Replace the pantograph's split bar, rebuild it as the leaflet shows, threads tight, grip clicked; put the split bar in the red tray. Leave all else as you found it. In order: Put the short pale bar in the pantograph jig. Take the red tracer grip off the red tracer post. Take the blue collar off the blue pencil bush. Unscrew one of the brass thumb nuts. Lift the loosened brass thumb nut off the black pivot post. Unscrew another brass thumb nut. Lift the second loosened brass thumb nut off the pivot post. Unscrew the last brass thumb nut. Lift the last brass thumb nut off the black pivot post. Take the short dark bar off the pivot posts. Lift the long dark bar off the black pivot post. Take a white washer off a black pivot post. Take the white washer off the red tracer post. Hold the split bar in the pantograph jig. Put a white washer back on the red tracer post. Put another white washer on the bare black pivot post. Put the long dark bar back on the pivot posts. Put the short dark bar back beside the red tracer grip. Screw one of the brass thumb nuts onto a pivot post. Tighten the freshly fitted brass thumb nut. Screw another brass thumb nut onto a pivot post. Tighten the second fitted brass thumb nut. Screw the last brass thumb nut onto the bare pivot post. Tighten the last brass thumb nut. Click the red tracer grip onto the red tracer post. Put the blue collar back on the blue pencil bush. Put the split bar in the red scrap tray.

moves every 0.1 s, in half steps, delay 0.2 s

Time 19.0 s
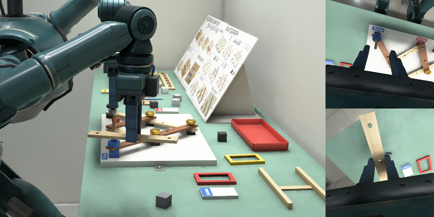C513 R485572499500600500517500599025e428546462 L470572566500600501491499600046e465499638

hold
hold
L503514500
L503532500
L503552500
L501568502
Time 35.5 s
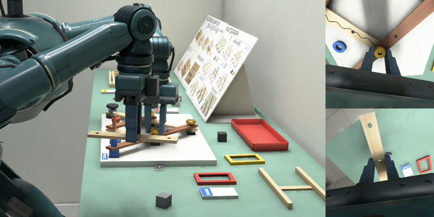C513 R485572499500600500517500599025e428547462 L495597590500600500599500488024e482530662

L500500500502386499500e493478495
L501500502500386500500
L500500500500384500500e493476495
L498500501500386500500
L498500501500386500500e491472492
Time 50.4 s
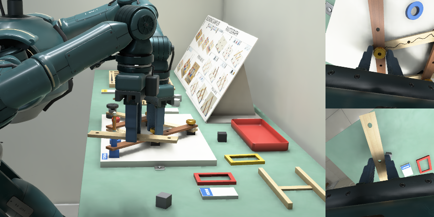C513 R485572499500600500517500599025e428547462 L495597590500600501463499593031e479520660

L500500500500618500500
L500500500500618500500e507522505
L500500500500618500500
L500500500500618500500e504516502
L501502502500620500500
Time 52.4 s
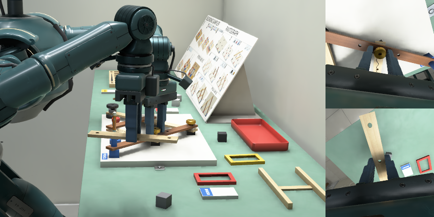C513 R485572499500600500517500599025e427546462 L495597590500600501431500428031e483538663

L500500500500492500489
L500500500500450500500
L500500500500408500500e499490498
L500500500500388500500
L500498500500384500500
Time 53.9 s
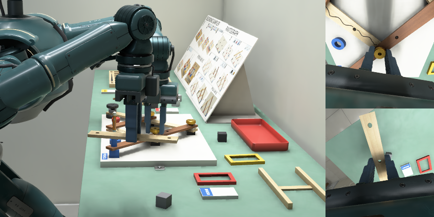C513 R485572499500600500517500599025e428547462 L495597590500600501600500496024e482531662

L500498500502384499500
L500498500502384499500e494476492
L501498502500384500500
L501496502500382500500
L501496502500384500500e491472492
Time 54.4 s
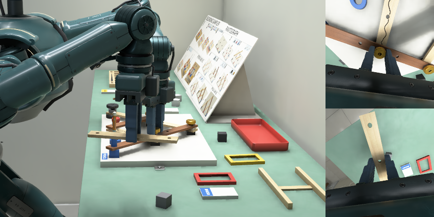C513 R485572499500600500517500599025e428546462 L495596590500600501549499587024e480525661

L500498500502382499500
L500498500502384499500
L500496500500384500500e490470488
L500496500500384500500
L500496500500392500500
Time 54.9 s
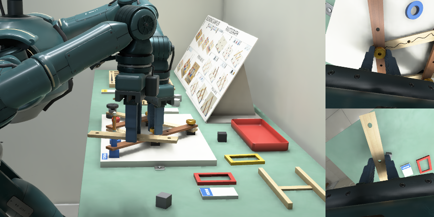C513 R485572499500600500517500599025e428547462 L495596590500600501445499583024e478519659

L500496500500432500500
L500500500
hold
L500502500500500500500
hold
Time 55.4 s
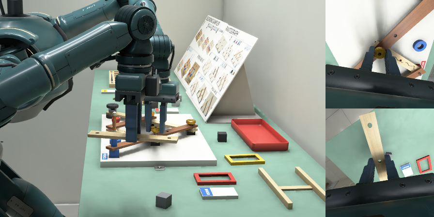C513 R485572499500600500517500599025e427546462 L495596590500600500403500524024e476514657

hold
L498488501e493488498
L498478501500502500500
L497468508500512500500
L494466518500526500500
L491476526500556500500
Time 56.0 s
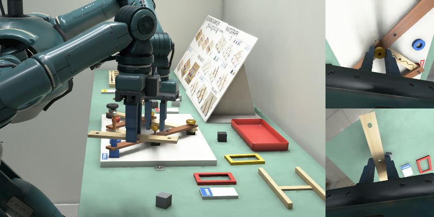C513 R485572499500600500517500599025e427546462 L495594590500600500403500525024e475512657

L489492533500582500500
L487500534500594500500e501516541
L489500530500596500500e500514537
L489500528500596500500e501518536
L489500528500596500500e501522536
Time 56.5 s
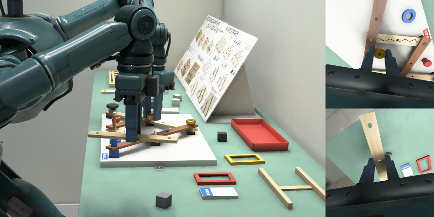C513 R485572499500600500517500599025e427547462 L493589597500600500432500573024e475514667

L489500528500596500500e499520533
L491500526502596499500
L491502526502596499500
L489502528500598500500
L491508526500598500500e496520529
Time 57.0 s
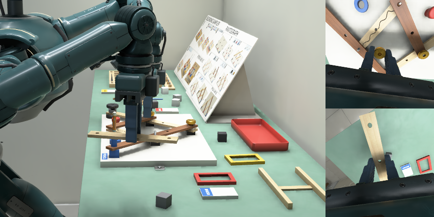C513 R485572499500600500517500599025e427547462 L490589604500600500516500599024e475519676

L491516523501596502500e498520523
L494526518503596500500e503526516
L495536512502592499500e505528509
L497544505500564500500
L498550501500534500500
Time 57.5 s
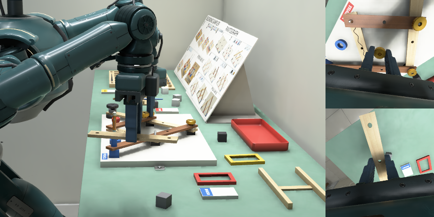C513 R485572499500600500517500599025e427546462 L487592611499600501588500548024e474526684

L502542499500514500500
L500528500
L500514500
L500504500
hold
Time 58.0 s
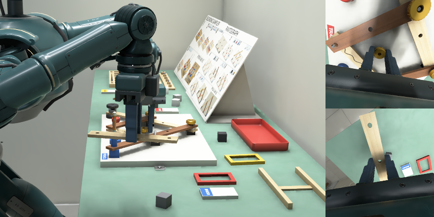C513 R485572499500600500517500599025e428546462 L487603612499600501599500517024e476532684

hold
L500500500500500500512
hold
hold
hold
L500492500
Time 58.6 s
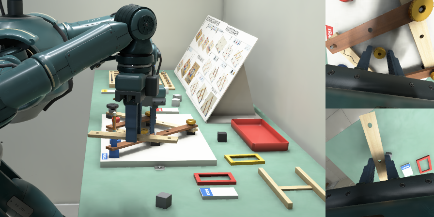C513 R485572499500600500517500599025e428546462 L487604612499600501599500517036e476533684

L500476500
L503456500500514500500
L504440499500536500500
L513442500499560498500
L528458502500580500500e497492503
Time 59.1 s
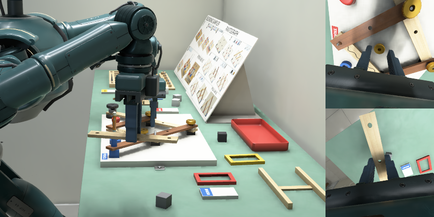C513 R485572499500600500517500599025e428546462 L487597611500600501600500509036e476531684

L541476505500590500500e502502499
L544490505500594500500e504512499
L544498505500596500500e508518494
L542502503500594500500e508518494
L542502503499594498500e506516495
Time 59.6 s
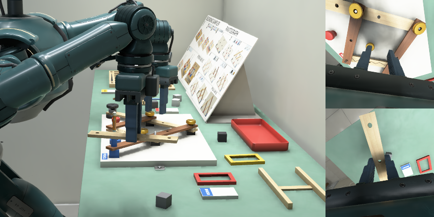C513 R485572499500600500517500599025e427546462 L496589612499600500577501437036e475530684

L542500503499594498500e506514492
L545500504500596497500e508514488
L545500504502594499500e507512489
L545500504500592500500e508512485
L548500504500588500500e508510482
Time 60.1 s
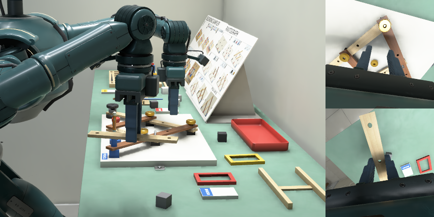C513 R485572499500600500517500599025e427546462 L508589613500600500499500400036e477534682

L544500505502576499500
L535500504502554499500
L523500502499532498500
hold
hold
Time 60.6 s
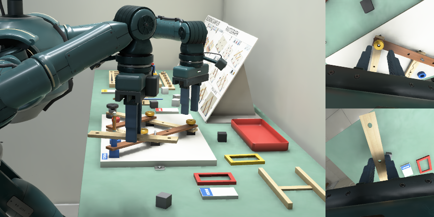C513 R485572499500600500517500599025e428547462 L519589614499600501438500422036e479537677

hold
L500518500
L501536502
L501540502
L498532501
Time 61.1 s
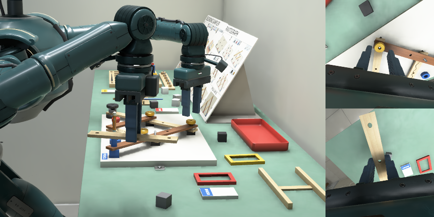C513 R485572499500600500517500599025e428546462 L520592614500600500436500423036e480538678

L498520501
L500508500
hold
hold
L500498500500452500475e498492501
L500498500500404500500
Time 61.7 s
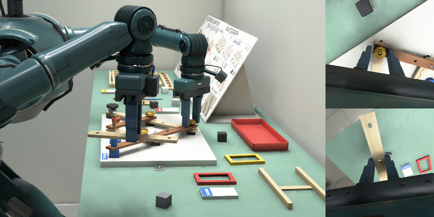C513 R485572499500600500517500599025e428546462 L520597615500600500436500423036e480542678

L500500500500386500500e500490497
L500502500500386500500
L501500502500384500500
L501500502500384500500e498494501
L501500502500384500500
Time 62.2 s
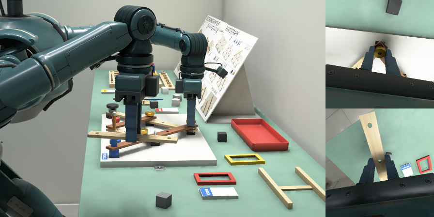C513 R485572499500600500517500599025e427546462 L520597614500600500508501400024e480540678

L501500502500386500500e499488498
L501500502500384500500
L500500503500384500500
L500500503500384500500e500490497
L500500503501384502500
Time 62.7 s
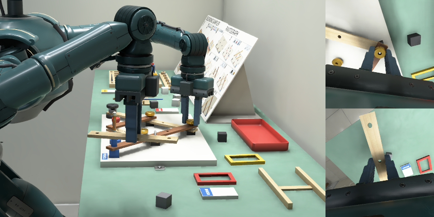C513 R485572499500600500517500599025e428547462 L520597614500600500592500460024e480538678

L498500501501386502500
L498500501500384500500e499488498
L498500501500386500500
L498500501501386502500e499486496
L498500501501384502500
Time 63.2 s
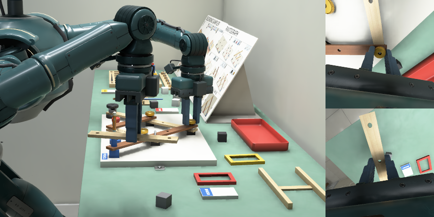C513 R485572499500600500517500599025e428546462 L520597614500600500578500563024e479536677

L498500501501384502500
L498500501500386500500e497484497
L498500501500384500500
L500500500500384500500
L500500500501386502500e498486494
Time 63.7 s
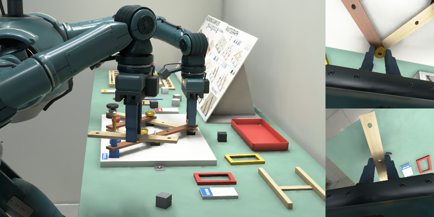C513 R485572499500600500517500599025e427546462 L520597614500600500482500598024e479532677

L500500500500386500500
L500500500500384500500
L500500500500384500500e496482495
L500500500500394500500
L500500500500432500500
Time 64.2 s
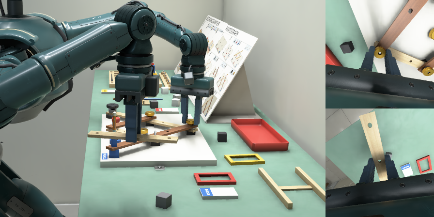C513 R485572499500600500517500599025e428547462 L520597614500600500404499529024e478529676

L500500500500476500500
hold
hold
L500500500500548500510
L500500500500598500508e503510503
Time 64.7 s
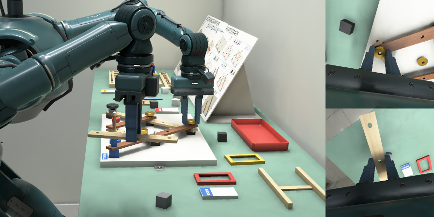C513 R485572499500600500517500599025e428547462 L520597614499600500402499479024e478527675

L500500500500614500500
L500500500500614500500
L500500500500616500500e501512504
L501500502500616500500
L500500500500618500500
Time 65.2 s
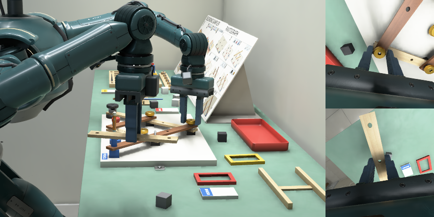C513 R485572499500600500517500599025e427546462 L520597614499600500416499554032e479530676

L500502500500616500500e500510506
L500500500500616500500
L500500500500616500500
L500500500500616500500e501510502
L500500500500616500500
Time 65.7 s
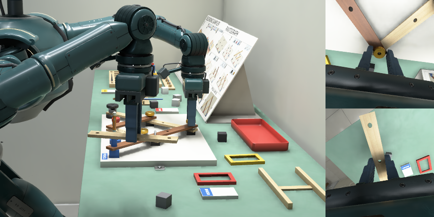C513 R485572499500600500517500599025e427546462 L520597615499600501510500600032e479533677

L499500498500618500500
L500502500500616500500e500506503
L500500500500616500500
L500498500500618500500
L500500500500616500500e500508503
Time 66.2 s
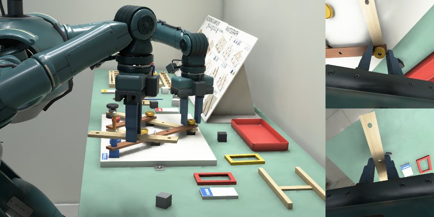C513 R485572499500600500517500599025e428546462 L520597614499600501593501538032e480536677

L500502500499614498500
L500500500499616498500
L500500500500616500500e500502500
L500500500500616500500
L500500500500618500500
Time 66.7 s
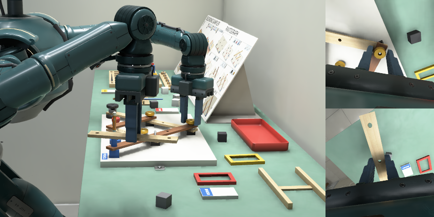C513 R485572499500600500517500599025e427546462 L520597614500600500576500435032e480539678

L500502503500618500500e500506503
L500500500499616498500
L500498500499616498500
L500500500500608500500e500504500
L500500500500568500500
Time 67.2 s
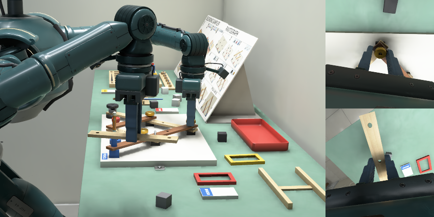C513 R485572499500600500517500599025e427546462 L520597615499600500477500403032e480540678

L500500500500526500500
L500500500
hold
L500500500500492500488
L500500500500450500500
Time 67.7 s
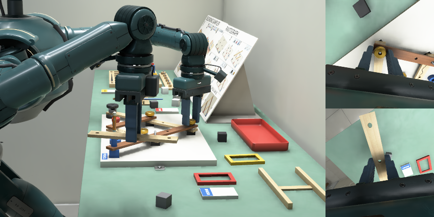C513 R485572499500600500517500599025e428547462 L520597615499600500431500427032e480541678

L500500500500408500500
L500500500500388500500e498492501
L500500500500382500500
L500500500500382500500
L501500502500384500500e500488497
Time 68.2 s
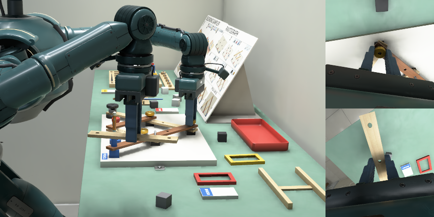C513 R485572499500600500517500599025e428547462 L520597614500600500481500402025e480540678

L501500502500384500500
L501500502501382502500
L501500502501384502500e499492498
L501500502500384500500
L500500503502384499500
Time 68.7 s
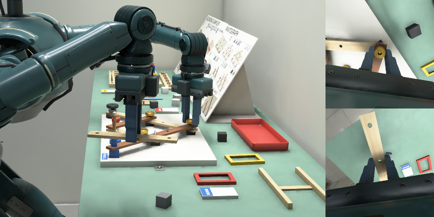C513 R485572499500600500517500599025e427546462 L520597614500600500579500439025e480539678

L500500503500382500500e499486498
L500502503501384502500
L498502501501384502500
L498502501501382502500
L498502501500382500500e499488498
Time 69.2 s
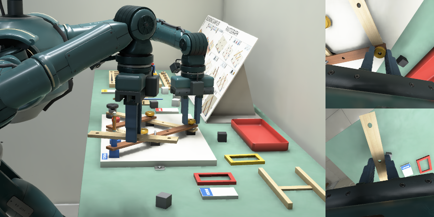C513 R485572499500600500517500599025e428546462 L520597614500600500591500542025e479536677

L498502501500384500500
L498502501501384502500e499486496
L498502501501384502500
L498502501501382502500
L498502501500386500500e499484493
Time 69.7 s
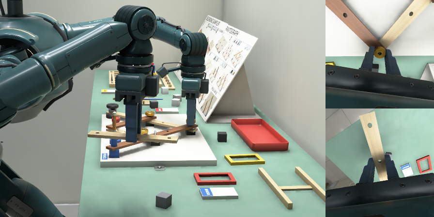C513 R485572499500600500517500599025e427546462 L520597614500600500505500600025e479533677

L500502500500386500500
L500502500500384500500
L500502500500384500500e498484494
L500502500500382500500
L500502500500392500500
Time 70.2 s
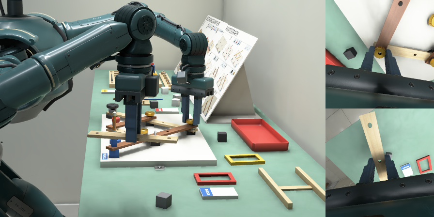C513 R485572499500600500517500599025e427546462 L520597615500600500413500550025e479530676

L500502500500430500500
hold
L500502500500496500500
hold
hold
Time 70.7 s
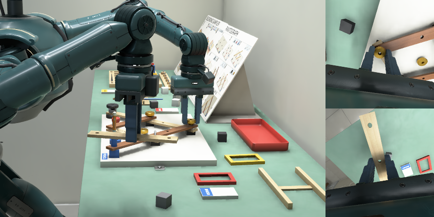C513 R485572499500600500517500599025e428547462 L520597615500600500402500478025e478527675

L500502500500550500510e502502499
L500502500500600500507
L500502500500618500500
L500500500500616500500e501514507
L500498500500616500500
